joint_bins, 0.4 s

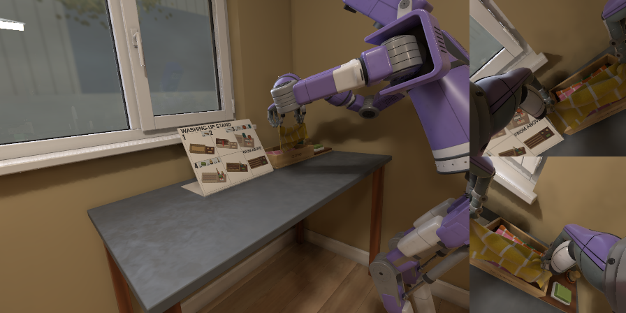R joints 82 25 -42 100 28 -95 43, 607 -112 225, 5 0 -100, 100 -3 5, 0, tips 16 35 124, 21 46 124, 5 46 124, -13 47 121. L joints 100 29 -68 96 42 -84 59, 613 63 225, 5 -1 -100, -100 3 -5, 0, tips 16 -35 123, 22 -48 125, 4 -43 123, -13 -47 121. Torso joints 419. Base. Camera -163 968 329, 77 -60 -21, -63 -77 -8

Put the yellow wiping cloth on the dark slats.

136 121 127 103 127 140 119 0 128 128 128 128 128 128 128 128 128 128 128 128 131 119 129 103 129 138 115 0 128 128 128 128 128 128 128 128 128 128 128 128 128 128 128 128
